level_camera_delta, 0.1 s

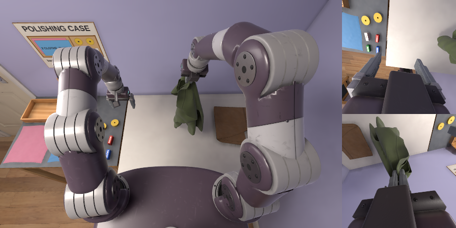R 78 519 501, -9 94 33, -100 -9 -3, 8. L -248 701 491, 0 100 0, 100 0 0, 94. Base. Head 0 58. Camera 1853, 0 85 53, 100 0 0

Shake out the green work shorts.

R500499500500500500500 L500500500 B500500500
